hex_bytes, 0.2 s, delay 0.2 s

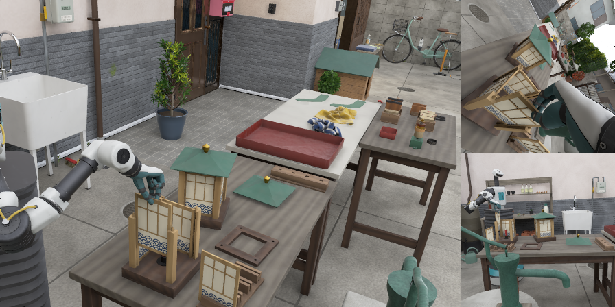R -188 690 1167, 32 94 -9, 40 -5 92, 0, tips 15 38 124, 23 53 124, 6 53 126, -10 38 59, -21 39 54. Base. Camera 1758, 3 40 91, 100 -8 0

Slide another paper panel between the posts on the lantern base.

8807F196A800800800FFF800800800800800800800800800800800800800800800800800800
